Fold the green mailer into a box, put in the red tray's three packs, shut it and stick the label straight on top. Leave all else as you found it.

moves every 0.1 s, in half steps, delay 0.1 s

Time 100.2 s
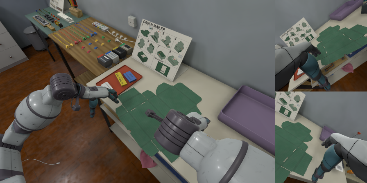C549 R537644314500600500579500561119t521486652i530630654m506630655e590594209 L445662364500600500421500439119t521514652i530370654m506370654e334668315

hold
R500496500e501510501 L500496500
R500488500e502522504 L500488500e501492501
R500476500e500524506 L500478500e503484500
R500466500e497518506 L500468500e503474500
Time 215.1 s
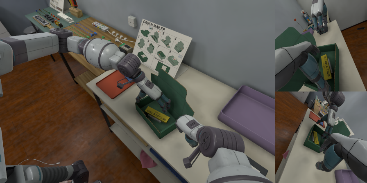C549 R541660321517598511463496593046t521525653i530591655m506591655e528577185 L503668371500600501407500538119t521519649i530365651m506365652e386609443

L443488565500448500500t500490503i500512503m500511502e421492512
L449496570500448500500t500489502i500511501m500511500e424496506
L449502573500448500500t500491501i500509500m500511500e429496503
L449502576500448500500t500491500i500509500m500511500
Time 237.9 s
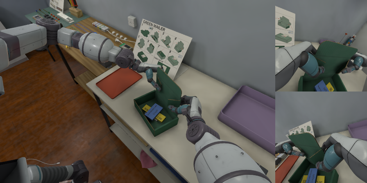C549 R537658363446557562575499566023t521525653i530570655m506567654e541575212 L520657390537557427411499454005t521459652i532434653m505434653e370599448

R511500500t501511499i500497499m500499500e487542482 L504502493501496499500e497524492
Rt502524495i499490495m500495497e493522490 Le498514496
Rt503536490i499483491m500491495 Lm503515490
Rt503533489i499480490m500491495 L500502500t503476492i497516493m502514491
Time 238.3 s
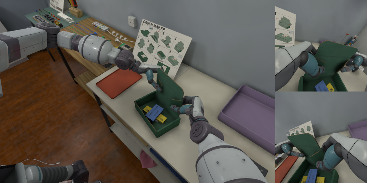C549 R539658362445557561573499568014t521531653i530566654m506566654e539582209 L521657389539557428413499452005t521459652i532434653m505434653e369603447

Rt503525492i499478490m501491497 Lt502475491
Lt501480494i497512495m497511494
Rt503523493i500478491 Lt503479493m502512493
Rt502525491i499478490 Lt504475491i499514493m503513492
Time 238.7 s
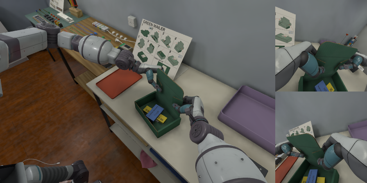C549 R539658362445557561574499567002t522540651i529563653m507561652e539582209 L521657389539557428412500452005t520460652i530435653m504435652e369603447

Rt502527490i499478489m500492496 Lt504472490i499516493m502514492
L500502503t501485496i500508497m501507496
L499502504t499500500i500499500m499500500
L495502509t499501500m497499500
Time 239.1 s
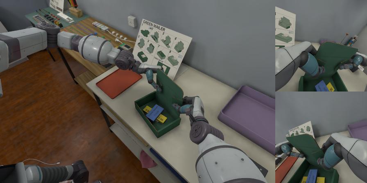C549 R539658362445557561574499567002t522539652i530562654m507561653e539582209 L521657389539557428412499452005t522461652i529435653m509435652e369603447

L489502517i500499500
R499500499t501514496i500489495m500496498 L487502518500504500500m499500500
R496500496t500501500i500501500m500500501 L491500510501510499500m499500500e508458512
R494500495501498499500t500499500m500501500 L495500509501512499500t500503500i500496500m499496500e512460511
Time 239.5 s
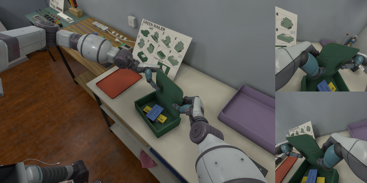C549 R539658362445557561574499567002t522539652i530562654m506561653e539582209 L519658391538557428412499453009t521463653i530433653m506434653e368600448

R494500495 L493500507501512499500t500507500i500486501m500488501
R495502493t500500499i500500499m500501499 L495500506503512497500t500511500i499480500m500484501e504488504
R494500495500498497500t500500499i500500499m500501499 L496498504503512497500t501512500i500484501m500485502e497510497
R493500496t500497500i500505500m500506500 L495500506503512497500t501509500i500492501
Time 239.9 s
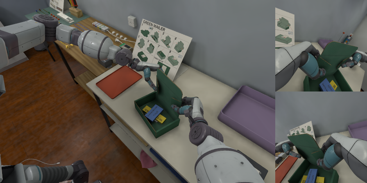C549 R538658361445557561573498568007t522536652i530565654m506562653e538583207 L517658393533558425408502461027t521470653i530421654m505423653e369594450

R496498496501500499500t500493500i500514500m500512500 L493500505501510496500t501506500
R497500494t500489501i500519500m500520502 L493500502t501502500
R498500490t500487501i500523499m500517502 L492500503t501500500m501499500
R499500486t500489501i500510501m500512502 L488500508t500498501
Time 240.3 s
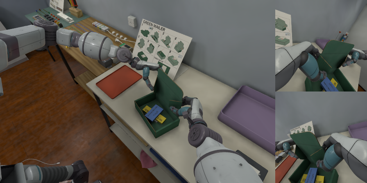C549 R537658360446558561573497568026t522529652i530578654m506574653e538583206 L515658393529558424406504467045t521479653i530413655m505415655e367600448

R505502480t500493500i500502501 L482502513t500496501
R510500471i500496501 L480500522t500495501
R518500465t500501500 L479500532t500496500
R527500462t500505501 L479500540
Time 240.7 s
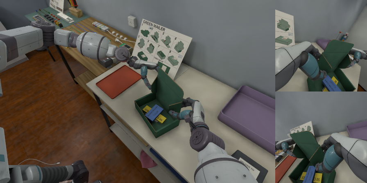C549 R538658355446558561573497568048t521518653i530587655m506586655e534588200 L512658397529558424406504467042t522476654i530413655m506414655e362601448

R536508473500492500500t500506501e475548477 L482494538501498501500t499498500
R541518491499478499500t500506500e485562511 L486482527506496503500t499497500
R541524505497468500500t500505500e497564538 L491476519509496502500
R543530518497462500500e510558569 L492472517510494504500t500498500
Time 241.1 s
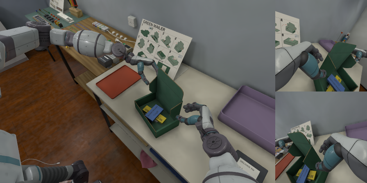C549 R545660349441559556567497574042t521524654i530586655m506586655e529598196 L508656404530560426406504465039t521473654i530413655m506414655e357599448

R541546541496452499500t500503500e523560614 L487468520512492505500
R534550558497448497500t500503500e529552646 L489450517516492506500t500496500i500504500m500503500
R518548560496454499500 L496440502516494509500t500494500i500506500m500505500
R511538556496460496500 L507422487519494509500t500494500i500506500m500505500
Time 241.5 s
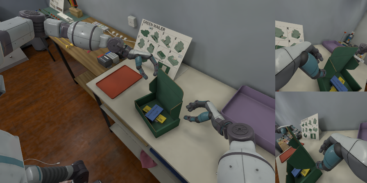C549 R553669356426560532539498592038t522528654i530586655m506586655e533611219 L506648408532567433408504461036t521470654i530414655m506414655e355586451

R492534558496464496500 L510412480520492510500t500497499i500503499m500501499e514450508
R461530575497470494500 L515394475525492512500t501489497i500508498m500504499e523450508
R439526590498474493500 L521398462527492512500t500499500i500502500m500501500e543458507
R427522594498474493500 L534424436526492510500t500493498i500505499m500503499e575470504
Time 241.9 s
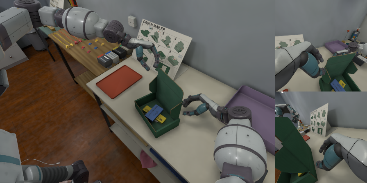C549 R550677369421561510512500599037t522529654i530586655m506586655e534616247 L508629405530579446410504456023t522463653i530421654m506419654e357574453

R439518575498480496500 L549456414524492509500t501489497i500507498m500504499e606484500
R470508538500490497500 L560482400524492506500t500502501i500498501m500500501e627496492
L564500393523492505500i500495501e639504482
L563504387521492503500e647502470
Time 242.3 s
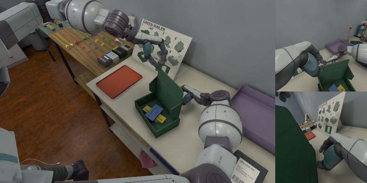C549 R538681384423563498497500600036t522529654i530586655m506586655e532618264 L517619390527589464413507451009t522454651i530427653m506423654e378570453

L549504409517492502500e623500469
L522504455e563502482
L504502493501500501500
R499496504
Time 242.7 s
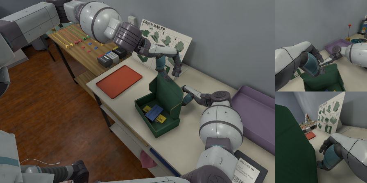C549 R539681383423563498498500600036t522529654i530586655m506586655e532618264 L527620372527593477415511448021t522463653i530421654m506421655e402570448

hold
hold
L503502497
R501500496 L501502496
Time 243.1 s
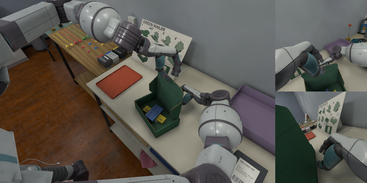C549 R538680384423564498498500600036t522529654i530586655m506586655e532618264 L527619373527593476415511448021t522463653i530421654m506421655e402570448

L500500497
hold
R500500500
hold
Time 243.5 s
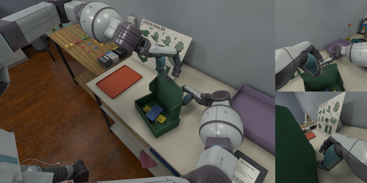C549 R539680383423564498498500600036t522529654i530586655m506586655e533618264 L527619372527593476415511448021t522463653i530421654m506421655e402570448

hold
L506506503500502503500
L514518508496508507500t500498500i500499501m500501500
L514530508496508507500t500495500i500503501m500505500
